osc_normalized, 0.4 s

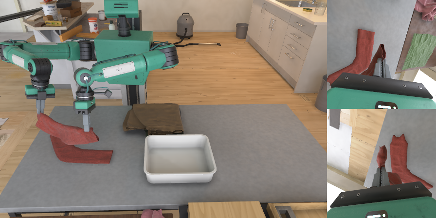R 628 -278 189, 15 -19 -97, -59 77 -24, 2. L 731 -28 189, 33 2 -94, 94 6 33, 2. Base. Camera 1509 338 815, -83 -6 -55, -8 100 1

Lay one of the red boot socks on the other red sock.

[0.232, -0.037, -0.047, -0.016, -0.004, -0.030, 0.94, 0.263, -0.041, -0.051, 0.005, -0.031, -0.033, 0.96, 0.000, 0.000, 0.000]
